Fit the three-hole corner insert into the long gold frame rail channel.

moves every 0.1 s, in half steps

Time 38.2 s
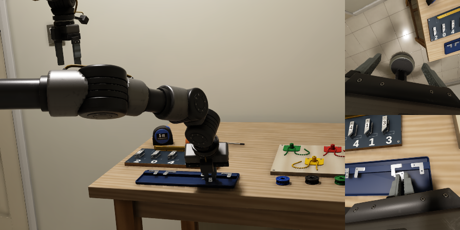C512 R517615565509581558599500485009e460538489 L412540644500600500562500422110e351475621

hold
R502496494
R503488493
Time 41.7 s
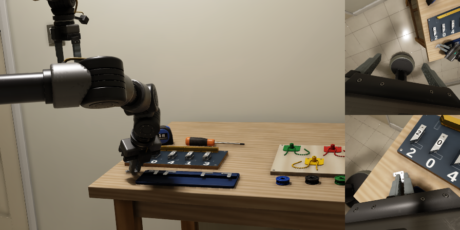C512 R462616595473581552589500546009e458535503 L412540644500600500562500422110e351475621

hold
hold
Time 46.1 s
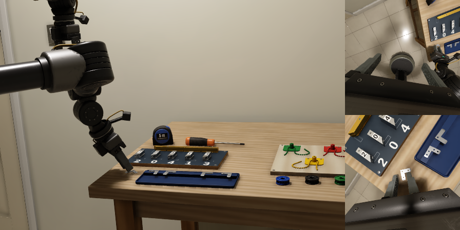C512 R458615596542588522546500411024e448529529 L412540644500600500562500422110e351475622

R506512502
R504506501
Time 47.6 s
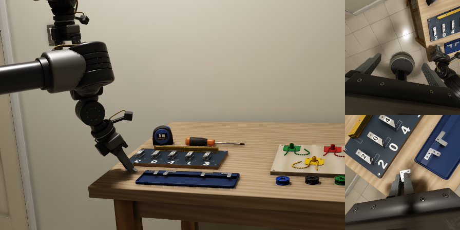C512 R459615596542588522546500411009e448528529 L412540644500600500562500422110e351475622

R498452499
R497460501
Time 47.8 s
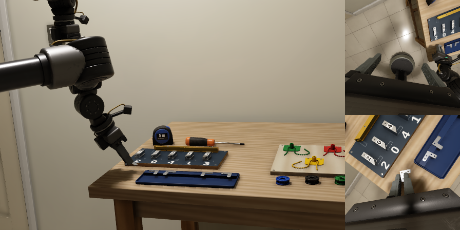C512 R459609596542588522546500411009e448525528 L412540644500600500562500422110e351475622

R500476500
hold
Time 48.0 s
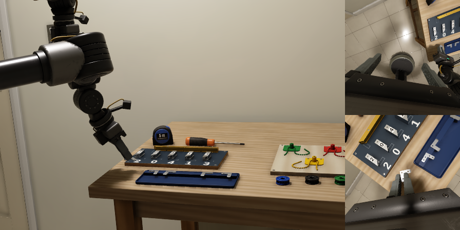C512 R458607596542588522546500411009e448523528 L412540644500600500562500422110e351475622

hold
hold
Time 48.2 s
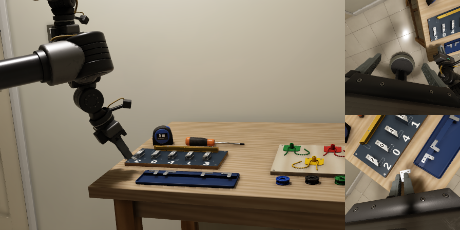C512 R459606596542588522546500411009e448523528 L412540644500600500562500422110e351475622

R502498516500492500500
R505498536499482502500
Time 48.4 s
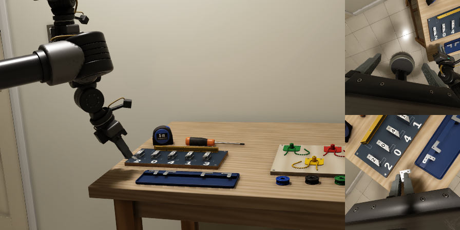C512 R459606598541588523549500413009e448523528 L412540644500600500562500422110e351475622

R509498564497468503500
R511498584497458503500
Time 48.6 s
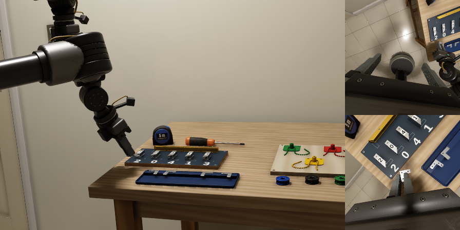C512 R460606605537589526559499419009e447523530 L412540644500600500562500422110e351475622

R511496601499450504500
R512494608501444503500
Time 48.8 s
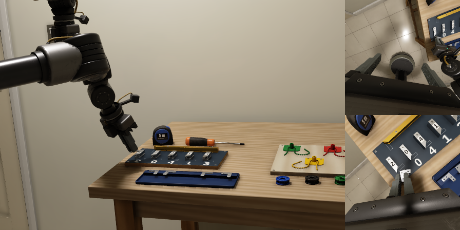C512 R461605615531590532572500431009e445524534 L412540644500600500562500422110e351475622

R513494611504442501500
R514496609504444500500
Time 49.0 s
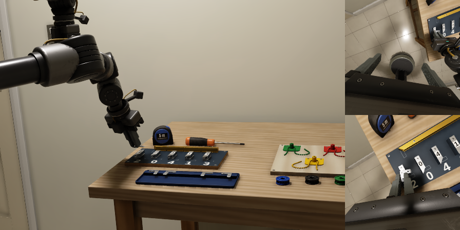C512 R462605623525590536581500442009e441525539 L412540644500600500562500422110e351475622

R513506600507450499500
R513514585507458499500
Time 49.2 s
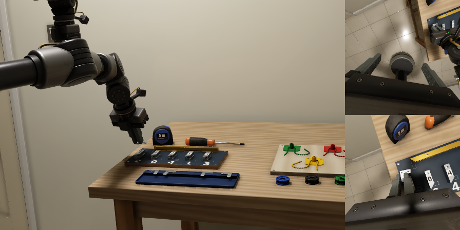C512 R464606635517589543592501460009e435528546 L412540644500600500562500422110e351475622

R512528550505472498500
R511536520
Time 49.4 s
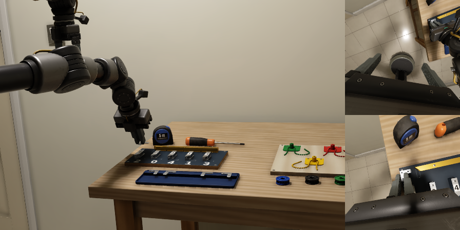C512 R465608639514588545595501468009e430532552 L412540644500600500562500422110e351475621

R516532498
R517518494
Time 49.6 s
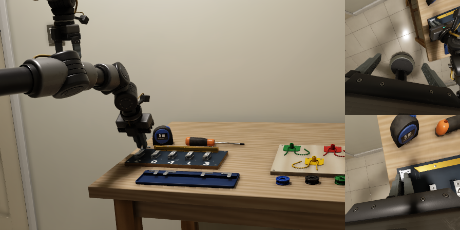C512 R467611639514588546595501469009e428535553 L412540644500600500562500422110e351475622

hold
hold
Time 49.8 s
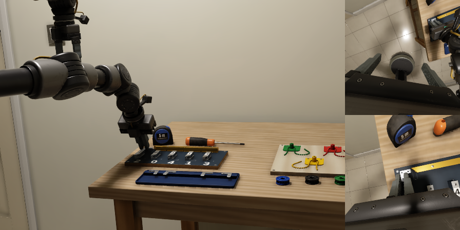C512 R468612639514588546595501469009e428536553 L412540644500600500562500422110e351475622

hold
hold
hold
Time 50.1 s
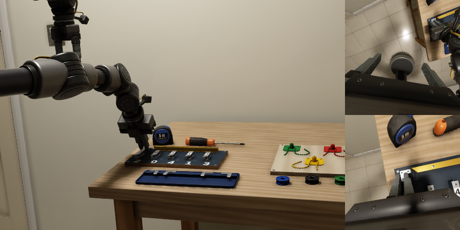C512 R468612639514588546595501468009e428536553 L412540644500600500562500422110e351475622

hold
hold
R503498497502500501500
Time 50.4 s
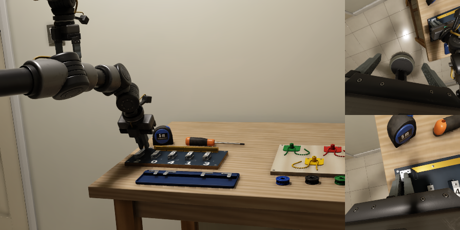C512 R468612639514588546595501468009e428536553 L412540644500600500562500422110e351475622

R508496497
R510496496
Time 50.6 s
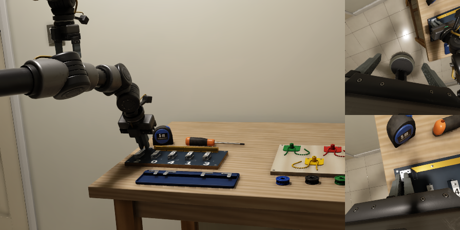C512 R468612638514588546595502468009e429536552 L412540644500600500562500422110e351475622

R508498497
R508500497
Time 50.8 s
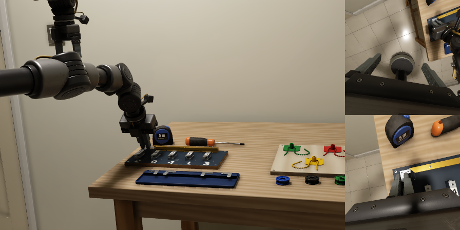C512 R469611638514588546595502468009e429536552 L412540644500600500562500422110e351475622

R508500497
hold
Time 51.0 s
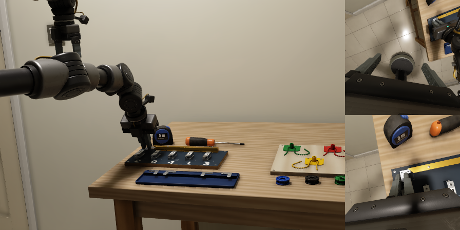C512 R470611638514588546595502468009e429536552 L412540644500600500562500422110e351475622

R503500499
hold
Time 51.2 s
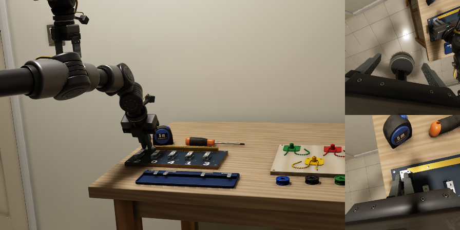C512 R470611638514588546595502468009e429536552 L412540644500600500562500422110e351475622

hold
hold
R507500499502500501506
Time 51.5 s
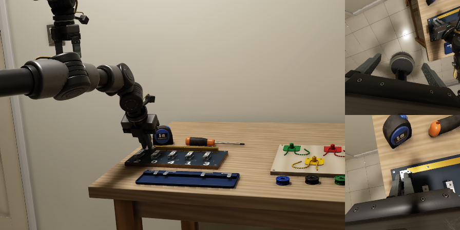C512 R470611638514588546595502468009e429537552 L412540644500600500562500422110e351475622

R512500496503500499500
R517500494
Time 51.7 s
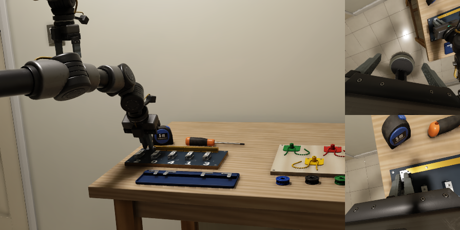C512 R472611637514587547595502468009e430537552 L412540644500600500562500422110e351475622

R517498494503500499500
R517498494503500499500
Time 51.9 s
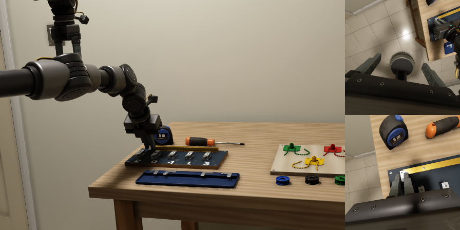C512 R473611637514587548595502469009e430537551 L412540644500600500562500422110e351475622

R517498494503500497500
R515500495
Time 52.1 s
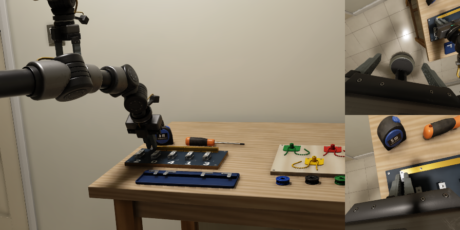C512 R474611636514586548595502469009e431537550 L412540644500600500562500422110e351475622

R513500494503500499500
hold
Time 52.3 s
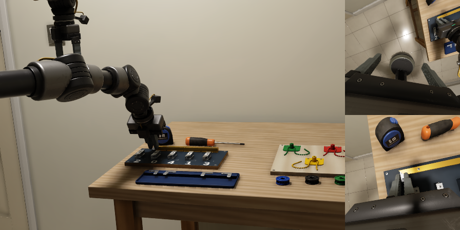C512 R476611636515586549595501469009e432537550 L412540644500600500562500422110e351475622

R505500498501500498500
hold
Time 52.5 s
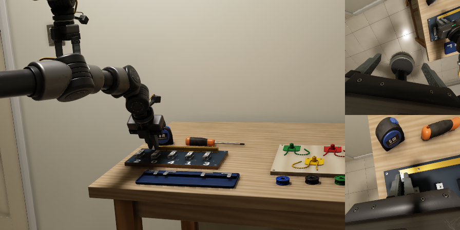C512 R476611636515586549595501469009e432537549 L412540644500600500562500422110e351475622

hold
R505500498501502498519
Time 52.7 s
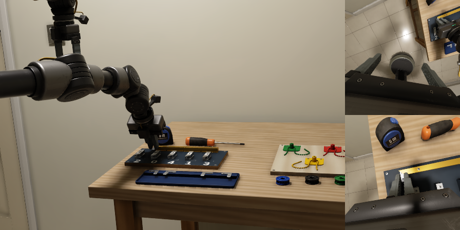C512 R476611636515586549595501469009e432537549 L412540644500600500562500422110e351475622

hold
hold
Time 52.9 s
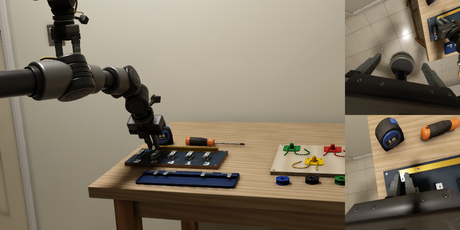C512 R476611636516585550595501468021e433537549 L412540644500600500562500422110e351475621

hold
hold
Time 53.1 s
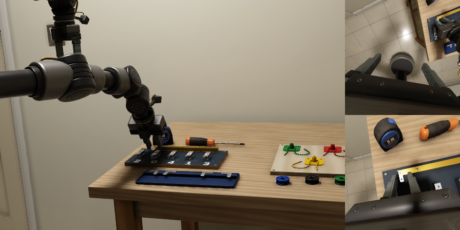C512 R477611635516585550595501468028e433537548 L412540644500600500562500422110e351475621

hold
R497496501
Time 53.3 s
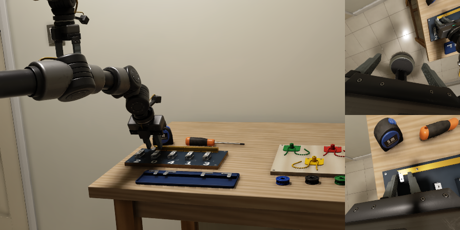C512 R477611635516585550595501468028e433537548 L412540644500600500562500422110e351475621

R496480500
R494462500
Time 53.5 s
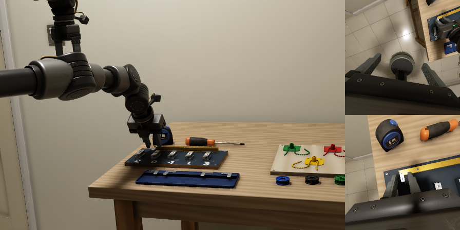C512 R476609636516585550595501468028e433536548 L412540644500600500562500422110e351475622

R485440490
R474430479
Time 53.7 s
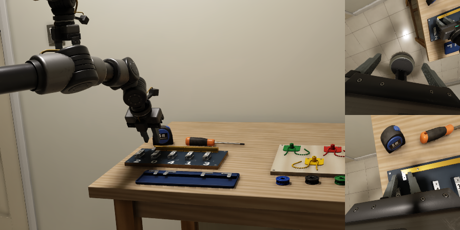C512 R475605635516585550595501468028e436532546 L412540644500600500562500422110e351475622

R473426472
R471438469
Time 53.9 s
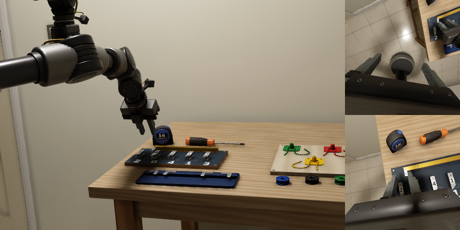C512 R472596632516585550595500468028e440525540 L412540644500600500562500422110e351475622

R477456476
R485470483e512466477
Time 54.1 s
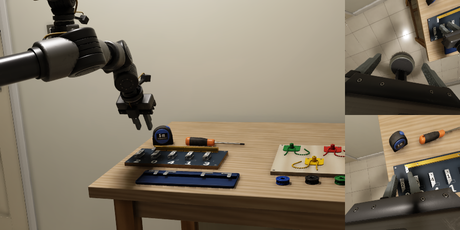C512 R470592629516585550595500468028e443521536 L412540644500600500562500422110e351475622

R492486493
hold
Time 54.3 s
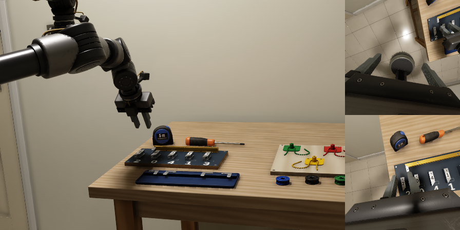C512 R469591629516585550595501468028e443518535 L412540644500600500562500422110e351476621

hold
R500500500
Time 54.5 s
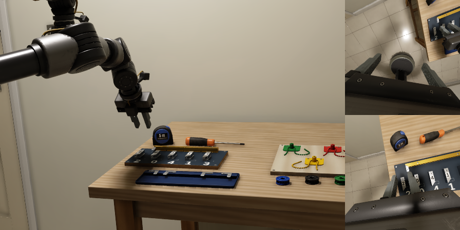C512 R469591629516585550595501468028e443518535 L412540644500600500562500422110e351475621

hold
hold
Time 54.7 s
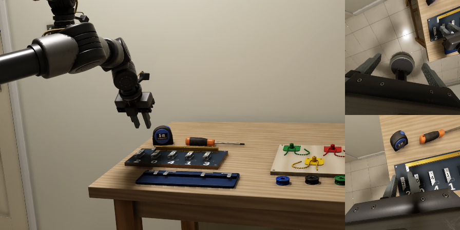C512 R469591629516585550595501468028e443518535 L412540644500600500562500422110e351475621

hold
hold
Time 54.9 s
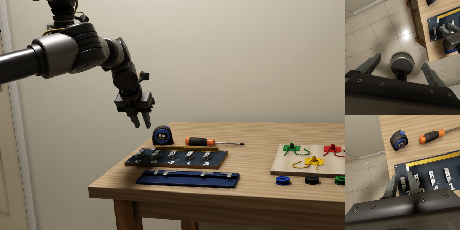C512 R469591629516585550595501468028e443518535 L412540644500600500562500422110e351475621

hold
hold
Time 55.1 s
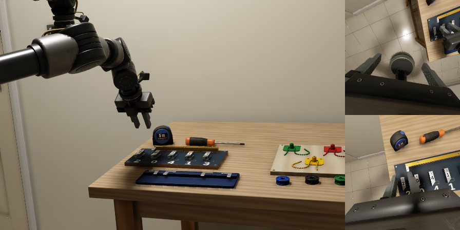C512 R469591629516585550595501468028e443518535 L412540644500600500562500422110e351475621

done
